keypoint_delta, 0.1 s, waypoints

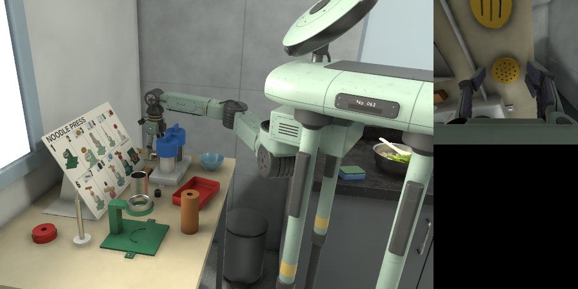R -247 622 1434, 0 100 0, 39 0 92, 78. Base. Camera 644, 2 37 93, 100 -4 0

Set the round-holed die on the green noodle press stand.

R500500499513499531487499473 B500500500
